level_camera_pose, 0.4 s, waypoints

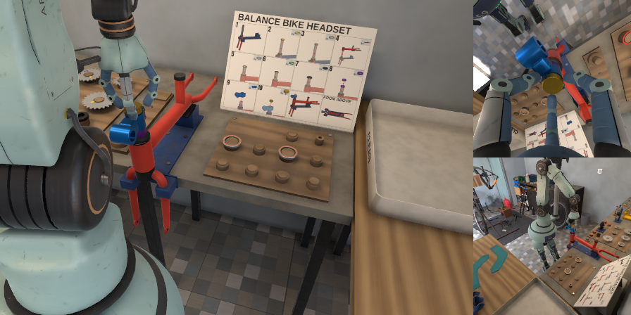R -199 383 597, 1 100 1, -20 0 98, 44, tips 0 -30 147, 26 15 146, -26 15 146. Base. Camera 598, 2 66 75, 100 -4 0
R450596399501600501480500598044t500500500i500500500m500500500 B500500500

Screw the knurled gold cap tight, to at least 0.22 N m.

R450596399501600501420500560041t500502500i498499500m502499500
